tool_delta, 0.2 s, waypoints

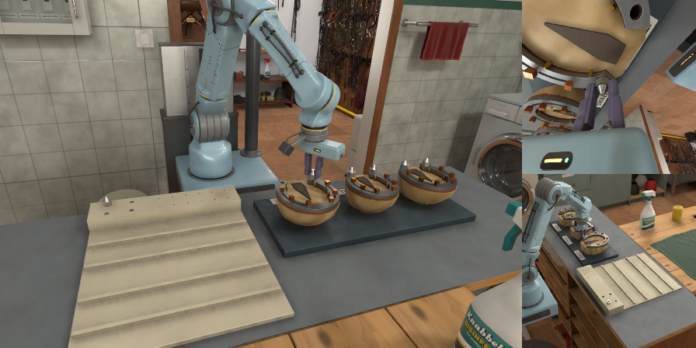R 136 367 784, 1 100 2, -81 0 59, 17. Base. Camera 486, 1 44 90, 100 -3 0

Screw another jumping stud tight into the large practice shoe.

R496499507499500553483 B500500500
